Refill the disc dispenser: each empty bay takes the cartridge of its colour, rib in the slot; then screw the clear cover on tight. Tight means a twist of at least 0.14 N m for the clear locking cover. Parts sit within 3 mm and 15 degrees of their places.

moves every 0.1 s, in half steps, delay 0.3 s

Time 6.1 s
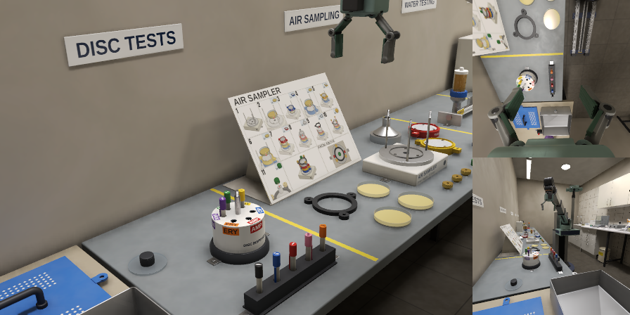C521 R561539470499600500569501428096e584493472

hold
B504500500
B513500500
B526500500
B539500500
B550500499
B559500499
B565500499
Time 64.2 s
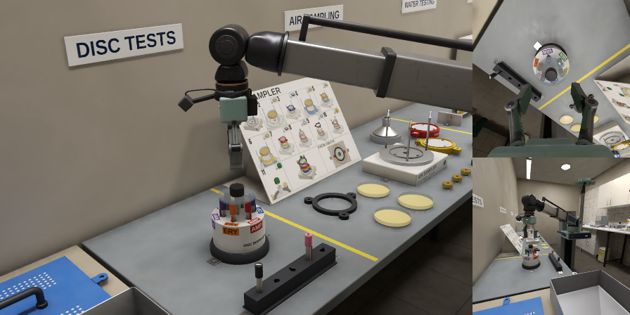C521 R500581472500600500495500600070e524531468

hold
hold
hold
hold
hold
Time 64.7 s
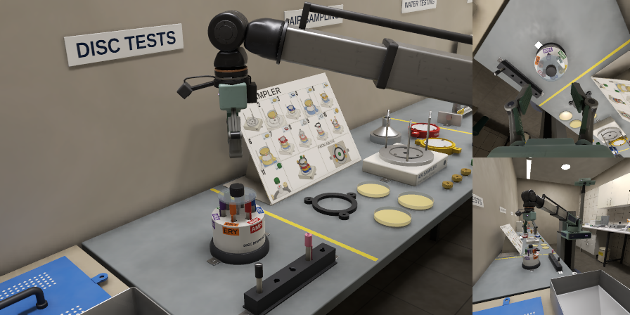C521 R500580472500600500494500600070e524528468

hold
hold
hold
hold
hold
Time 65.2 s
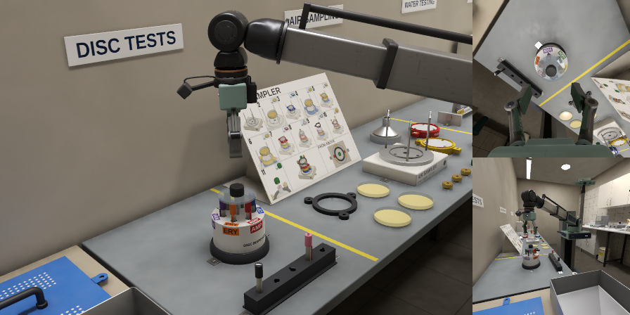C521 R500580472500600500494500600070e524529468

done
